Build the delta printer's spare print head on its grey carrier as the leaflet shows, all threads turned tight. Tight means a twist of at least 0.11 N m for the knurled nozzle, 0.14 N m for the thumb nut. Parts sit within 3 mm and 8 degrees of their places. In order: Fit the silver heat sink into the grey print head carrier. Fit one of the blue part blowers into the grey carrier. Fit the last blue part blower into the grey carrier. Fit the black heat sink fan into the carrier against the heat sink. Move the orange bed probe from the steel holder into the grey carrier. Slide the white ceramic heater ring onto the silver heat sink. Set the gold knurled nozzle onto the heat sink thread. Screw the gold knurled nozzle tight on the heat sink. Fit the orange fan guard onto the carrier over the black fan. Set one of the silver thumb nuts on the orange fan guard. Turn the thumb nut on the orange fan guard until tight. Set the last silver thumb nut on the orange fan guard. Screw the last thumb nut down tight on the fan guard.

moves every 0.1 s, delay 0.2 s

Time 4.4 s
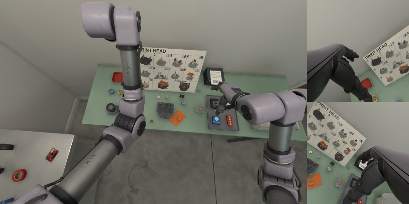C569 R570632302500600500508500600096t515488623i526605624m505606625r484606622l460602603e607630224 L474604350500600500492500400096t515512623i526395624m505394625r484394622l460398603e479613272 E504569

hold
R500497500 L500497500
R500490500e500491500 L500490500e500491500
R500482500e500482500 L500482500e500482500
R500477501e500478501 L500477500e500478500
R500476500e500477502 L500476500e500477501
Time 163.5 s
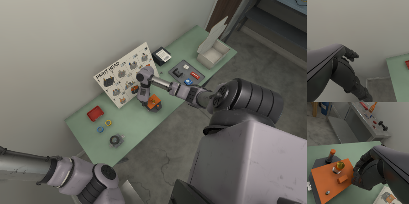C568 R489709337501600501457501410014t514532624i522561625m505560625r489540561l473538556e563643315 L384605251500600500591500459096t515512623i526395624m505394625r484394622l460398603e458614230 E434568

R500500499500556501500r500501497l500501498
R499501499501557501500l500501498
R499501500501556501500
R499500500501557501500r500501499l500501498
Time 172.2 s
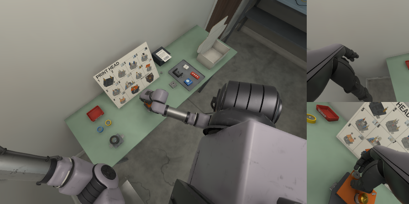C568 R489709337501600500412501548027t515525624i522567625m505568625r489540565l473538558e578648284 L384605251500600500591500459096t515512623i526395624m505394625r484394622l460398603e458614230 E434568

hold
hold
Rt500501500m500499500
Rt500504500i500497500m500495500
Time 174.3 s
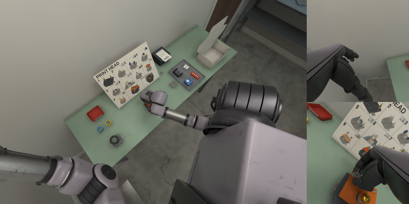C568 R488709336500600499433500574012t511532624i522560625m505560625r489540559l473538554e573651276 L383605251500600500591500459096t515512623i526395624m505394625r484394622l460398603e458614230 E434568

R500499500500529499500m500484492r500501498l500501498
R500499500501528500500t511531487r500501499l500501498
R500499500501528500500t512531487r500501499
R500499500500526500500
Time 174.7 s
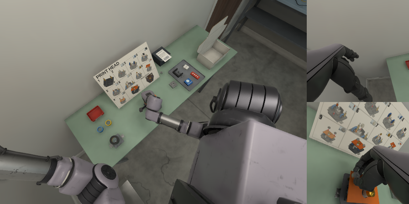C568 R488709336500600500469500595011t509533623i522559624m505560625r488541557l472540552e565652269 L383605251500600500591500459096t515512623i526395624m505394625r484394622l460398603e458614230 E434568

R499499500500516500500t514530487r500501499
hold
R498499500499502500500t515530486i499485494
hold
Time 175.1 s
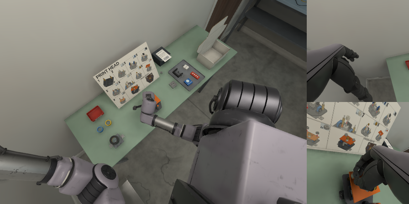C568 R489709337500600501493499600010t508534623i522560624m505558625r488543556l472540551e559653267 L384605251500600500591500459096t515512623i526395624m505394625r484394622l460398603e458614230 E434568

Rt516531486
R498499500500500500500t512524491i499488496m500489494
R498500500500499500500t504508498i500496499m500496498
R498500500500498500500t499500500i500500499m500501500
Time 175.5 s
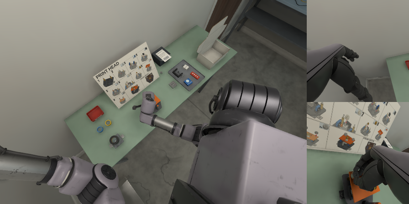C568 R489709337500600500493500600011t509533623i522560624m505558625r488543556l472540551e559653267 L384605251500600500591500459096t515512623i526395624m505394625r484394622l460398603e458614230 E434568

R498500500499497500500t500499500i500501500
R499500499499496500500m500501500
R499499499t501500500i500501500m500501500
R499498500t501498500i500503500m500503500
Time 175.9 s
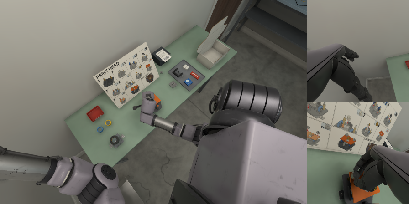C568 R489709337501600500489500599015t508531623i522562625m505559625r488543556l472540551e559653267 L384605251500600500591500459096t515512623i526395624m505394625r484394622l460398603e458614230 E434568

R499492501t503493500i501507500m500508500r500499503l500499502
R501486504t506493500i501507500m500509499r500499505l500499504
R506486515500499500500t505496501i500504501m500506500r500499505l500499504
R512488528t503500501i500500501m500501501r500499506l500499505
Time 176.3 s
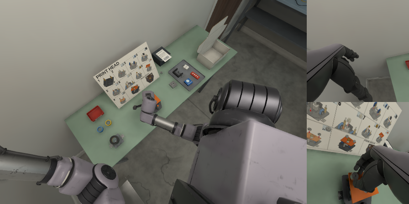C568 R489706337500600500489500599027t511526624i522568625m505567625r488542558l473539553e560653268 L383605251500600500591500459096t515512623i526395624m505394625r484394622l460398603e458614230 E434568

R517489540500498500500m500499501r500499505l500499504
R519490545t501501500m500499500r500499504l500499504
R521492549500499500500
R522494551500498500500
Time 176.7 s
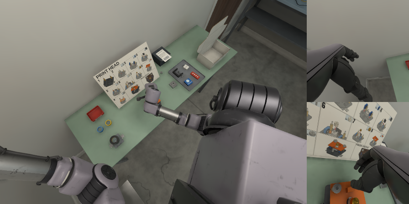C568 R495701353500600500486500599028t514526624i522568626m505568626r489541565l473538558e569651285 L384605251500600500591500459096t515512623i526395624m505394625r484394622l460398603e458614230 E434568

R523496551
R522497551500499500500
R521499551501498500500
R522502551501498500500
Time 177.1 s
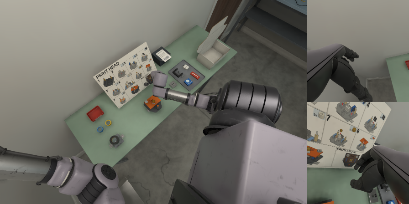C568 R505699375500600499484501599027t515526624i522568626m505568625r489540565l473537560e580641309 L384605251500600500591500459096t515512623i526395624m505394625r484394622l460398603e458614230 E434568

R523507551500498500500
R521510549
R519517545501499500500
R517523539501499500500
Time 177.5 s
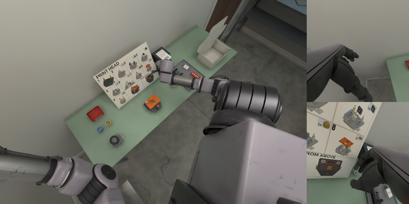C568 R515702397500600499481501598027t515526624i522568626m505568625r489540565l473537560e582632323 L383605251500600500591500459096t515512623i526395624m505394625r484394622l460398603e458614230 E434568

R511527524501499500500
R505528513
R501519504
R499508500
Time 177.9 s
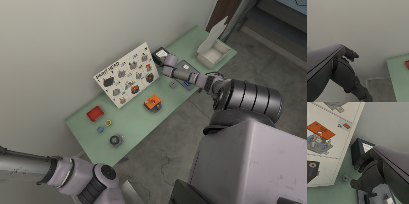C568 R521712410500600499480500598027t515526624i522568626m505568625r489540565l473537560e572635325 L384605251500600500591500459096t515512623i526395624m505394625r484394622l460398603e458614230 E434568

hold
hold
hold
hold
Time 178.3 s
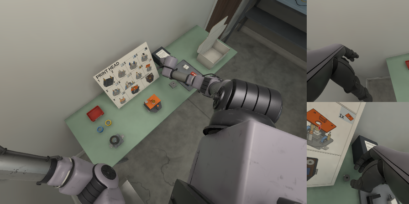C568 R521714410500600500480500598027t515526624i522568626m505568625r489540565l473537560e571636324 L383605251500600500591500459096t515512623i526395624m505394625r484394622l460398603e458614230 E434568

R496504499t500497500i500503500m500503500
R493509499
R494514498500499500500
R498517499
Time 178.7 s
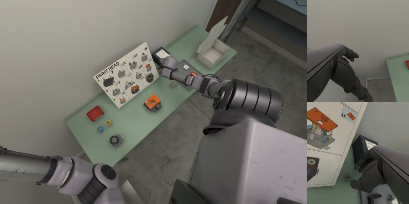C568 R519716410500600500480500598032t515524624i523570626m505570625r489540565l473537560e568637323 L383605251500600500591500459096t515512623i526395624m505394625r484394622l460398603e458614230 E434568

R500517500
R499514500
R499511500
R500508500
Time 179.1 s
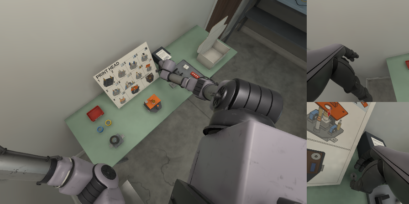C568 R519723410500600500479500598033t515523624i523571626m505571625r489540565l473537560e561639322 L383605251500600500591500459096t515512623i526395624m505394625r484394622l460398603e458614230 E434568

R501505500
hold
hold
hold
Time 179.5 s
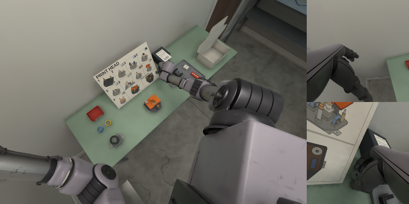C568 R519725410500600500479500598033t515523624i523571626m505571625r489540565l473537560e559639322 L383605251500600500591500459096t515512623i526395624m505394625r484394622l460398603e458614230 E434568

Rt500504500i500495500m500497500
Rt500506500i499494500m500495500
Ri499494500m500495500
Rt500505500i499494500m500495500
Rt500504500i499494500m500495500
Rt500504500i499493500m500495500
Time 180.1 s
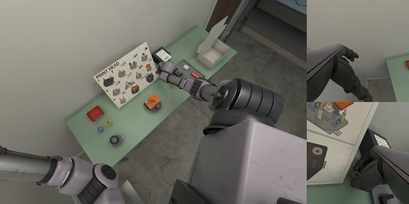C568 R519725409500600500479500598022t515528624i522565626m505566625r489540565l473537560e559639322 L383605251500600500591500459096t515512623i526395624m505394625r484394622l460398603e458614230 E434568

Rt500502500i499493499m500495500
Rt501499500i500499499m500495500
Rt501506498i500497498m500499499
Rt501511497i500495498m500499498r500500498l500500498
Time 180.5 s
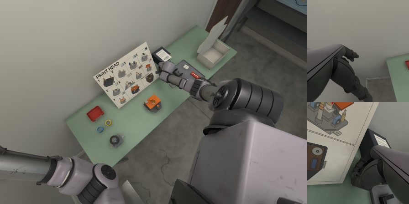C568 R519725410500600500479500598016t514529625i522559626m505561626r489540565l473537560e559639322 L383605251500600500591500459096t515512623i526395624m505394625r484394622l460398603e458614230 E434568

Rr500500497
Rm500497499l500500497
R500497501r500500497
R500493501m500496499r500500497l500500498
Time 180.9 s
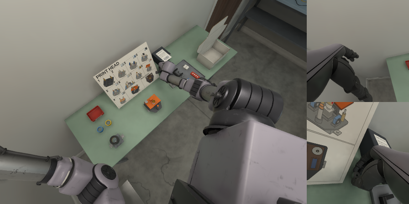C568 R519725409500600500479500598015t514531624i522560625m505561625r489540563l473537558e559639322 L383605251500600500591500459096t515512623i526395624m505394625r484394622l460398603e458614230 E434568

R500488500i499494499l500500498
R500485500r500501497l500500498
R500484500
R500485500r500501497l500501498
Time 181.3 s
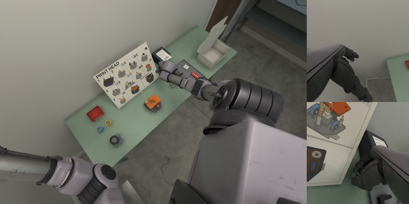C568 R519722409500600500479500598014t514531624i522560626m505561625r489540560l473537555e563638322 L383605251500600500591500459096t515512623i526395624m505394625r484394622l460398603e458614230 E434568

R501490500
R501496501
R500499500r500501499l500501498
hold
